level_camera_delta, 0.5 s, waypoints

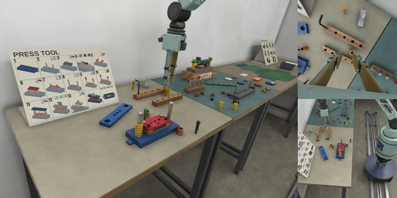R 143 335 998, 0 100 -2, 49 2 87, 44. Base. Camera 1292, 4 42 91, 99 -10 0

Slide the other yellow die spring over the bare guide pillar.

R508523524503503500501 B500500500
